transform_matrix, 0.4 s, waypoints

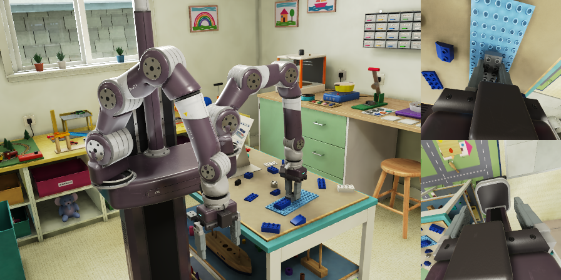R 349 -21 165, 0 0 -100, 0 -100 0, 94. L 69 509 43, 0 0 -100, 99 17 0, 30. Base. Camera 1073 -461 731, -82 49 -31, 53 85 -5
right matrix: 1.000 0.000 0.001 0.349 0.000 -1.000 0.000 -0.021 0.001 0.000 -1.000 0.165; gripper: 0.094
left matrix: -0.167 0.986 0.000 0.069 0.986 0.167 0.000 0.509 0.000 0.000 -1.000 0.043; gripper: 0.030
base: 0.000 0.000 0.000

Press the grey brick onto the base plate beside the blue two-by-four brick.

left matrix: -0.167 0.986 0.000 0.071 0.986 0.167 0.000 0.507 0.000 0.000 -1.000 0.036; gripper: 0.000
